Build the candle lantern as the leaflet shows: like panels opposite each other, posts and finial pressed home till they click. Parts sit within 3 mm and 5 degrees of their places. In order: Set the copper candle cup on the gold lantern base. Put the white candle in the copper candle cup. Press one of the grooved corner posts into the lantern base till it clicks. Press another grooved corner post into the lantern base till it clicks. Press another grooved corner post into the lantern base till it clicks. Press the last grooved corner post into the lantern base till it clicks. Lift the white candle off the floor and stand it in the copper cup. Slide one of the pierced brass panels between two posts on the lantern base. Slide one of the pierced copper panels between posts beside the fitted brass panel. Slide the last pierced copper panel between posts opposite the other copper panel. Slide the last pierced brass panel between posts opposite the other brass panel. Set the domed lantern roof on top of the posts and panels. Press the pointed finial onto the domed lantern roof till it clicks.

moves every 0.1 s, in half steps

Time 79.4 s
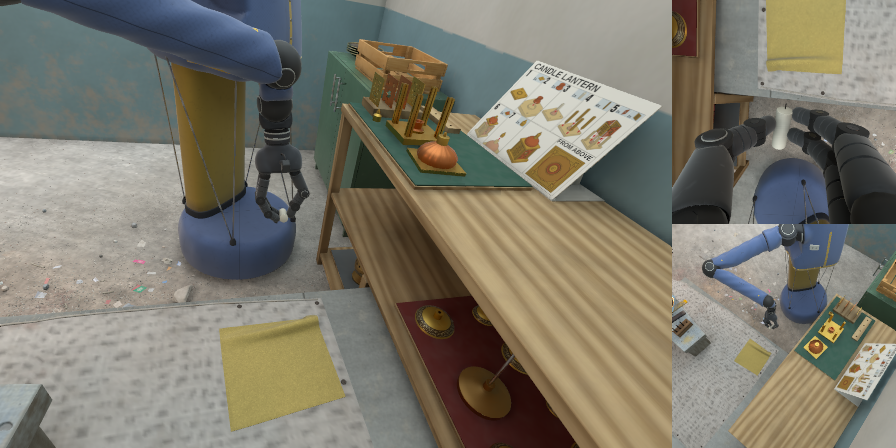C536 R484628430515597482405510471016t500478676i515519678m485515678e383513390

R561440484492498497500
R569430480491498496500
R573424475491498496500
R572426474488496495500
R563436478484494495500e561482491
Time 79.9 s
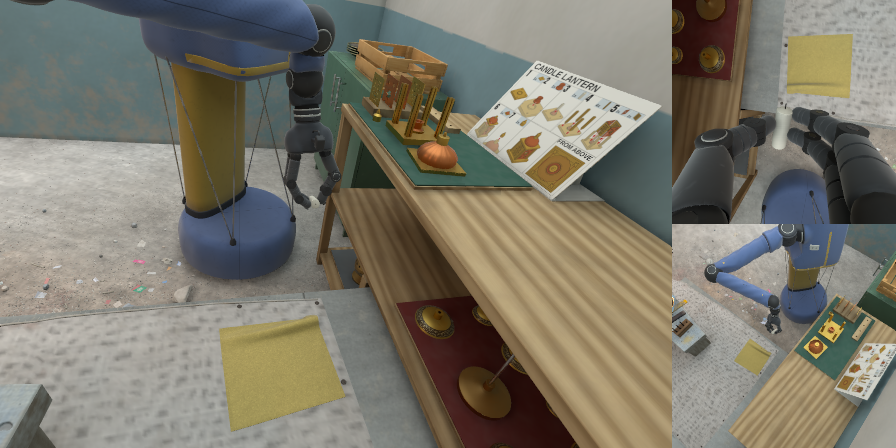C536 R503609423520595475406511468016t500478676i515519678m485515678e396510387

R553446481480494492500e555480494
R547450482477496491500e558470494
R547450482476496492500e563454496
R550446478475494491500e563442496
R552444475473492492500e565442500
